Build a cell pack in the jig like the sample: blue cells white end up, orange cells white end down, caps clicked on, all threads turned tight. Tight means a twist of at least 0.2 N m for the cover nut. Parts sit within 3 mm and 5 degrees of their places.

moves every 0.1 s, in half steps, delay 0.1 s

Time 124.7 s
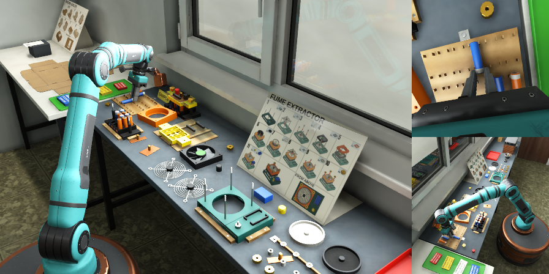C529 R407720734475595482443500582017

R498452487503504497500
R500438467509508484500
R502428448519514471500
R499420424526520454500
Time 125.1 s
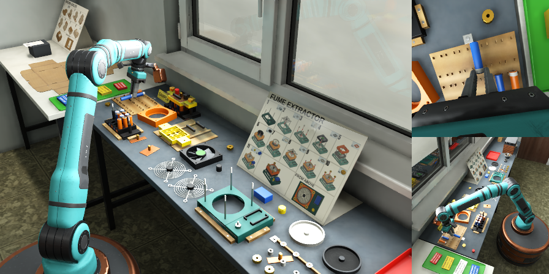C529 R407712731481597487446500584017

R500418408531524442500
R501420392534528431500
R497424376535530421500
R495426360534534412500
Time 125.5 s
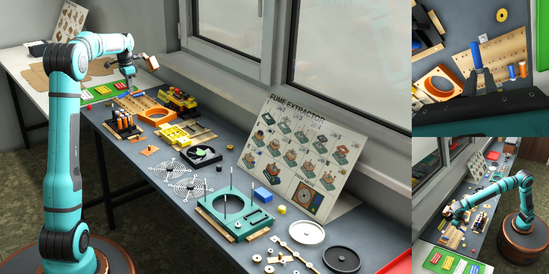C529 R408699715516599506460501592017

R490432345533536405500
R487438336528536401500
R483448329522536396500
R478458328517536396500
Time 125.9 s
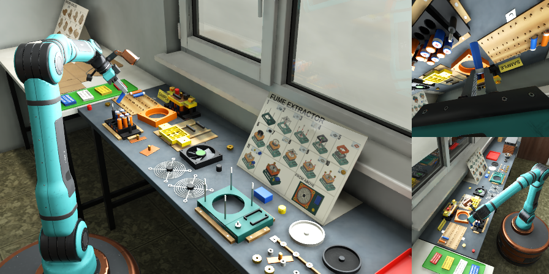C529 R407691692560579513478501597017

R473472337513534406500
R470486358508530423500
R474498395503522446500
R480504430500514467500
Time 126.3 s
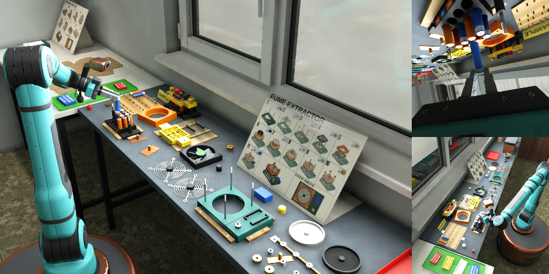C529 R403687667591540504496500600017

R490506461
hold
hold
R498498496
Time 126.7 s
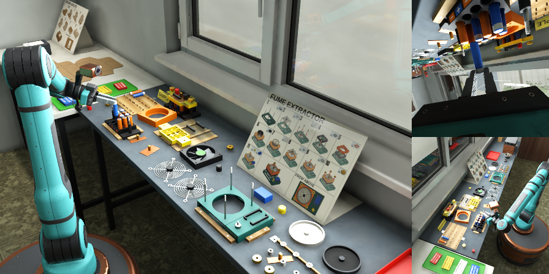C529 R402688661595531500500500600017

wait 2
R499502499500502500500
R498512496
R498528496
R498542496
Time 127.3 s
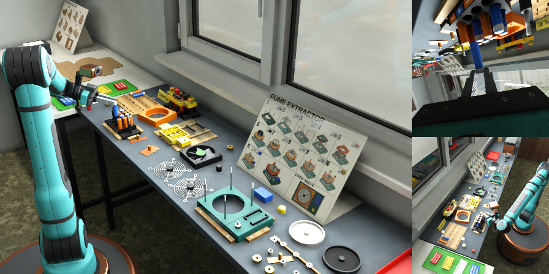C529 R401689660595531499501500600017

R500548497
R499550499
R500546497
R499540499
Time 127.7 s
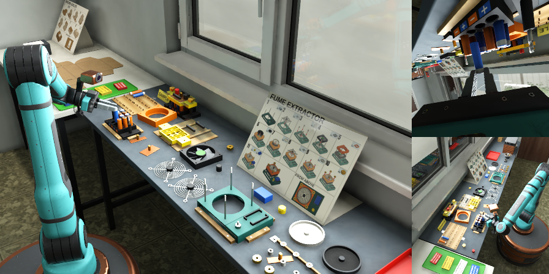C529 R401696660595531499501500600017

R500532497
R499528499
R498526496
R497522497
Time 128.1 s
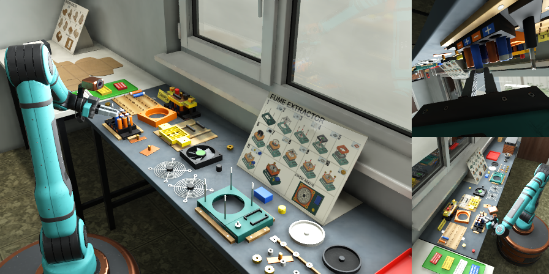C529 R402702660595531499501500600017

R497516497
hold
hold
hold
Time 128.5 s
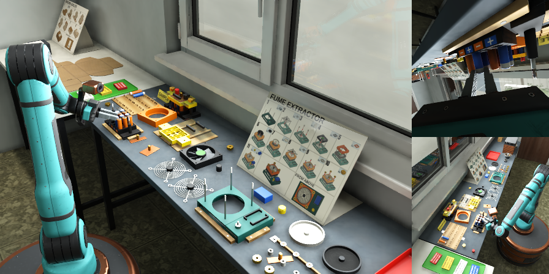C529 R401706660595531499501500600017

R500498497501500501510
R500498497501500501506
hold
hold
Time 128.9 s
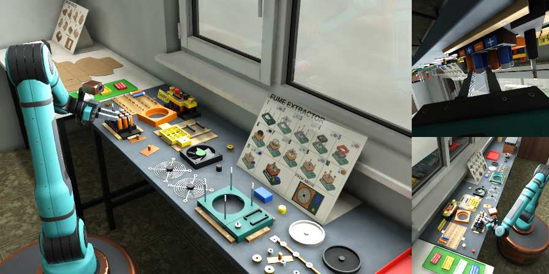C529 R401706660595531499501500600023

R499494499
R496486502
R493474510499500501500
R494456536500500506500
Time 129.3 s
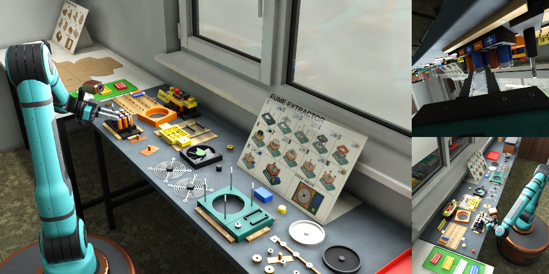C529 R401705660595531499501500600023

R500444565501498514500
R508444607500492530500
R515458641499482545500
R517480668495470558500
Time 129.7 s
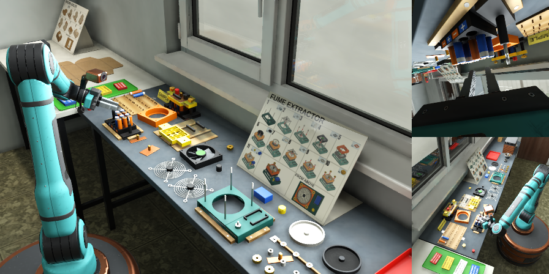C529 R401697672591541501499500600023

R518502682493460567500
R514520689492454571500
R511532689488450573500
R510540688482450573500
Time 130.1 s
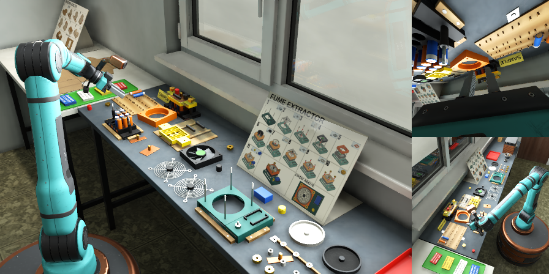C529 R404699705564575515475502597023

R510542685478450572500
R508544678476454568500
R506542668474460563500
R504540653474472558500
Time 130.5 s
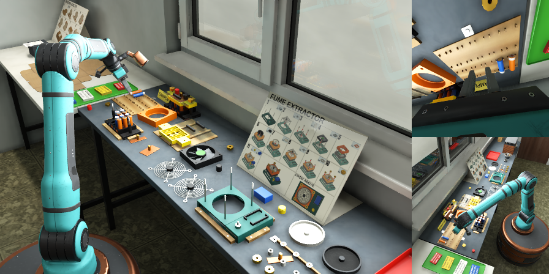C529 R405706731532594514453502588023

R502538634474480552500
R500532600479490541500
R500524565487494526500
R497510533493498513500
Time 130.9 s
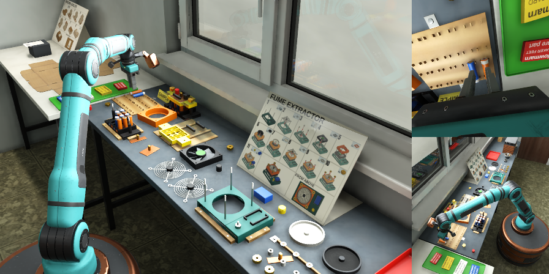C529 R406712752504600502444501583023

hold
hold
R500498500
hold
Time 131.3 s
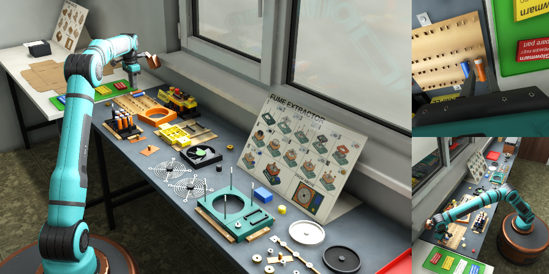C529 R405713755500600500443500582023

hold
R500512497
R498524496
R498536496
R498536496
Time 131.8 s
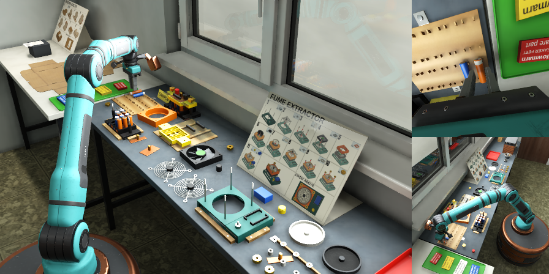C529 R405716755500600500443500582023

R498528496
R500520497
hold
hold
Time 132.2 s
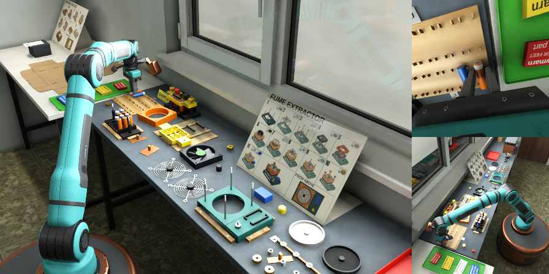C529 R405721755500600500443500582023

R499498499
hold
hold
R499496499500500500477
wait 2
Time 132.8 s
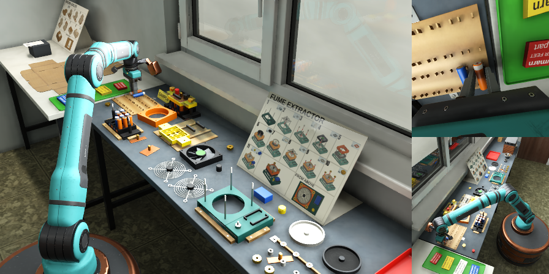C529 R405721755500600500443500582017

hold
R500492497
R500486497
R497470494
R491450489
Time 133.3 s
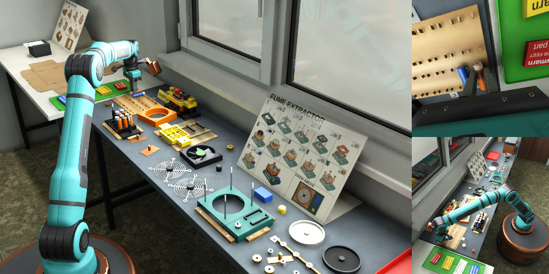C529 R405720755500600500443500582017

R475438477
R453438460
R431462448
R417498446
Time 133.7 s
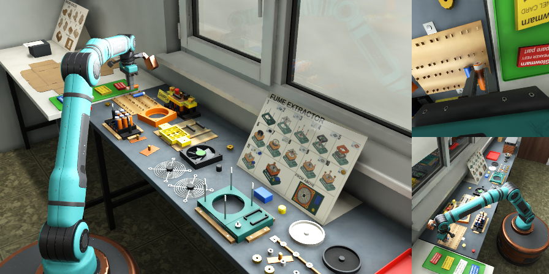C529 R401712751500600500443500582017

R423528454
R445548468
R467550483
R486540492
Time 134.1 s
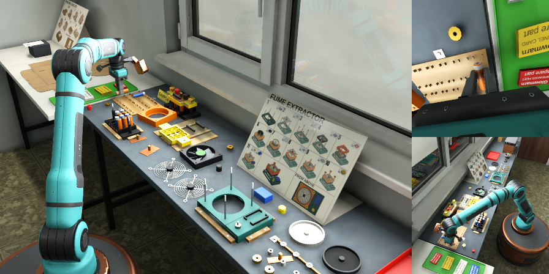C529 R390716744501600500443500582017

R493526496
hold
hold
hold
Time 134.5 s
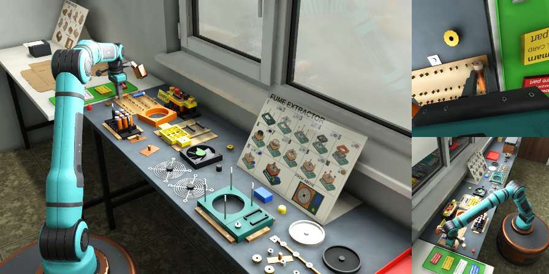C529 R389721743500600500443500582017

hold
R499496499500500500510
R499496499500500500506
hold
R500498497
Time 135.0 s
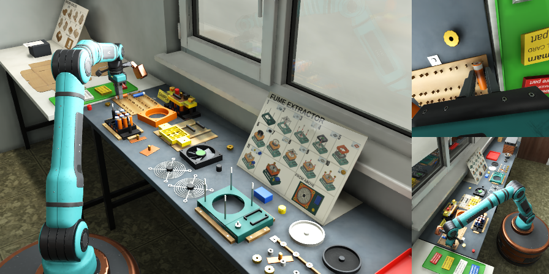C529 R389721744500600500443500582023

R500492497
R501484499500500503500
R509480505495500512500
R525484514487500523500
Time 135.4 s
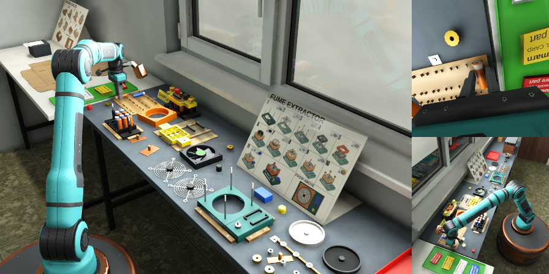C529 R389719744499600499443500582023

R536492522477500534500
R544498529472500539500
R538504524476500535500
R526508516484500523500
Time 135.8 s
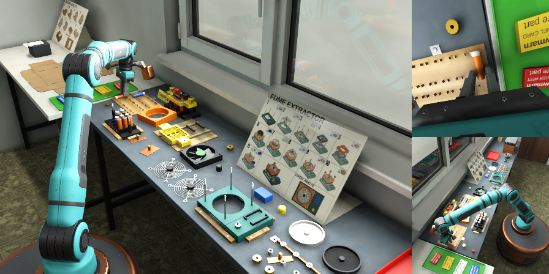C529 R395719748480597486443500582023

R512508505
R503504500497500506500
hold
hold
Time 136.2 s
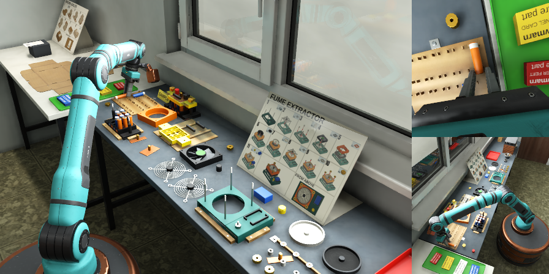C529 R397720749474595482443500582023

hold
R500500500501500499477
hold
hold
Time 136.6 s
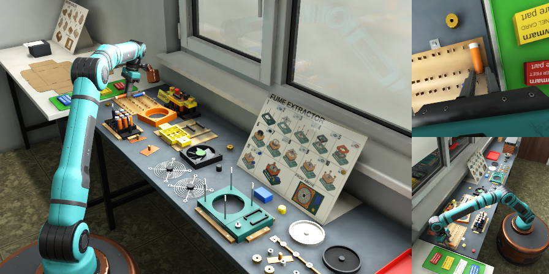C529 R397720749474595482443500582018

R499500499
R499498499
R499492499
R500482497
R500466494
R501450487501500499500
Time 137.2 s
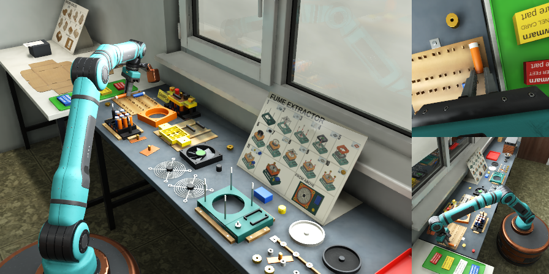C529 R397720749474595482443500582017

R501436469503500494500
R505426447507500487500
R507414425516504474500
R510408406525508461500
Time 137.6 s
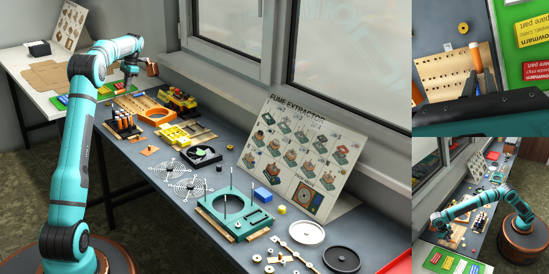C529 R398710744478596485444500583017

R510410395530516449500
R509416386534522439500
R510424382537528430500
R510428365538534420500
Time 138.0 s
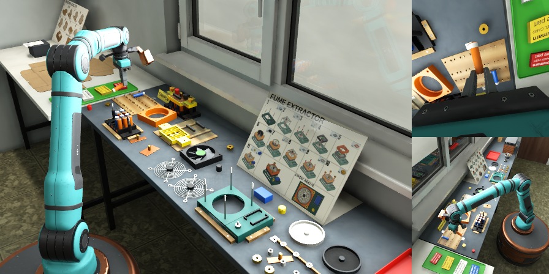C529 R400696728505600502452501588017

R509428348536542411500
R505434331533546402500
R501442324525546398500
R495460322520544399500
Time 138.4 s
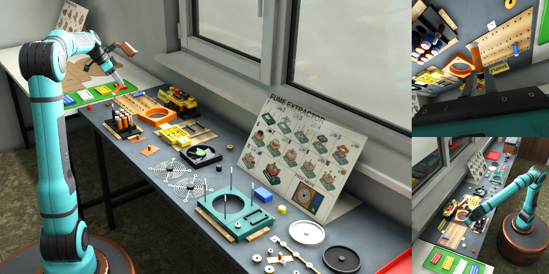C529 R401686703554583514474501597017

R488476324514542402500
R483500341509534416500
R479518366504524433500
R480530403501514457500
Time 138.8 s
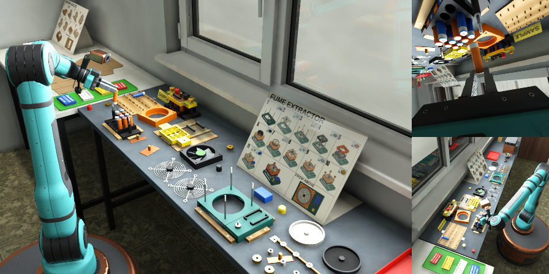C529 R400684673591541503497500600017

R485528437
R490520466
R495510485500504497500
hold
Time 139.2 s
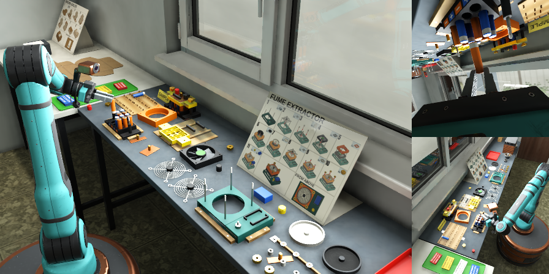C529 R398687666595532500500500600017

hold
hold
hold
R499506499
R499518499500500503500
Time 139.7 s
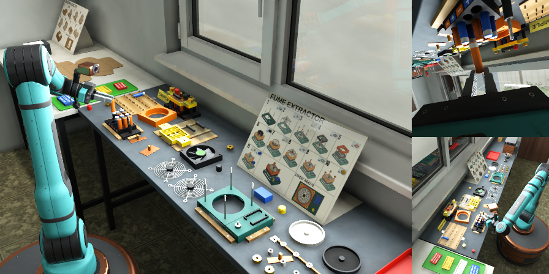C529 R398688665595532499501500600017

R500534500
R499544499
R499550499
R499550499
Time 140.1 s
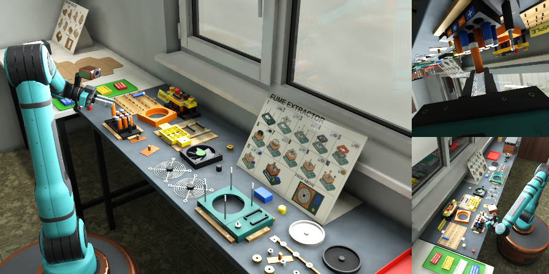C529 R398695666594533499501500600017

R499544499
R500536497
R498530496
R498526496
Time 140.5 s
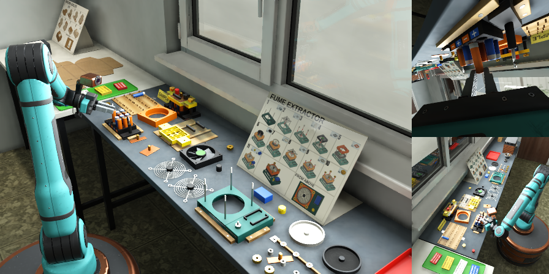C529 R398701666594533499501500600017

R499524499
R499520499
hold
hold
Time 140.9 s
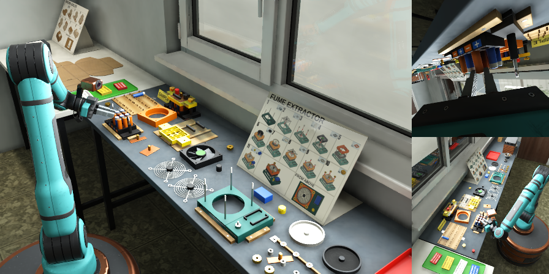C529 R398705666594533499501500600017

hold
hold
R499498499500500500510
R499498499500500500506
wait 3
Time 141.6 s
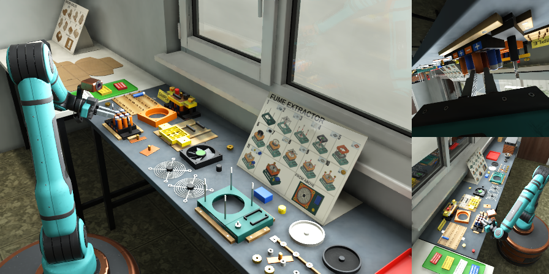C529 R398706666594533499501500600023

hold
R497492497
R496482499
R496466507501498501500
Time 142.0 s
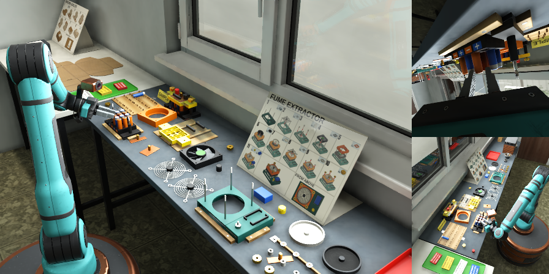C529 R398705666594533499501500600023

R501446525502496504500
R511436556501490514500
R524440590498482528500
R534462623496472545500
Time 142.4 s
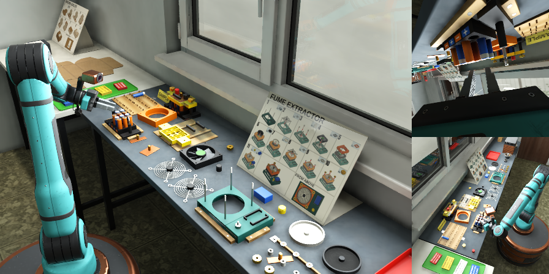C529 R399698671593537502498500600023

R536490650493462561500
R536516665490456573500
R532534673485452579500
R529542673481452580500
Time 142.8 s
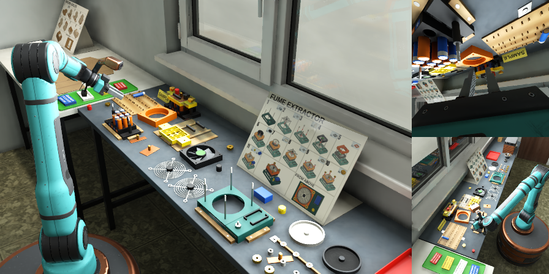C529 R404697695573567515478502598023

R526548670477452579500
R523548665474456576500
R521546658471462571500
R518542646472470564500
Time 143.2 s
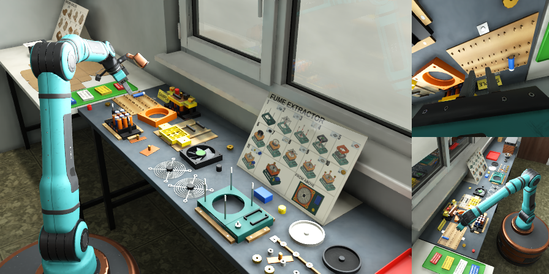C529 R408705722534593515454502589023

R514538632473478554500
R510532607478488542500
R506524576486494528500
R503514547494498516500
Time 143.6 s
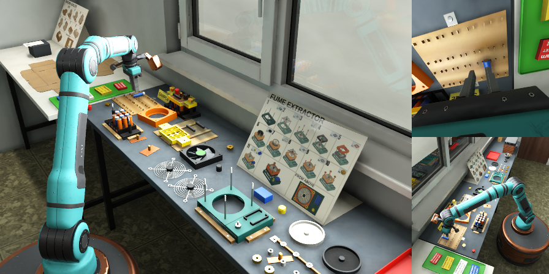C529 R410711743505600502444501583023

hold
hold
R500500500500500500500
hold
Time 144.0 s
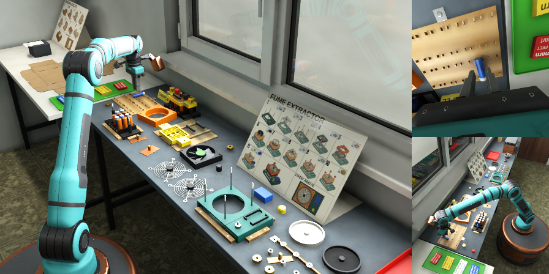C529 R410713747500600500443500582023

hold
R499510499
R497524497500502500500
R498534496
